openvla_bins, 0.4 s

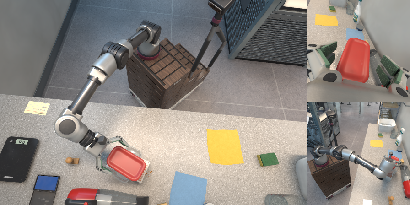R -147 236 694, 69 62 38, -49 78 -39, 112. Camera 971, 7 -39 -92

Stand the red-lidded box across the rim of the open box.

91 95 108 127 129 129 255
